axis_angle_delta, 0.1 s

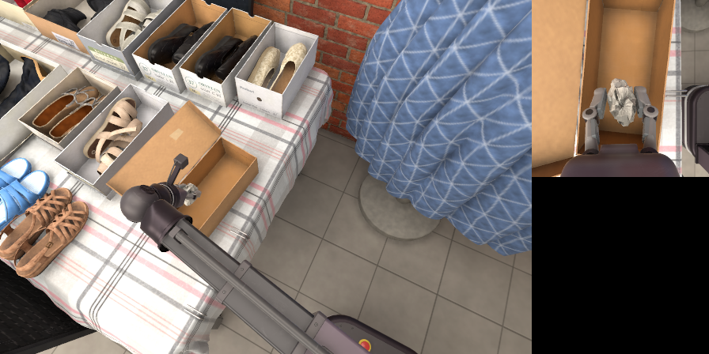R 286 720 148, 57 1 -82, 2 -100 1, 32. Camera 100 374 883, 38 23 -90, 46 -89 -3

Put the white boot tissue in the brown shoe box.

position: 5.2 -0.3 0.0; rotation: -0.03 0.01 1.00 1.0; gripper: 2.9
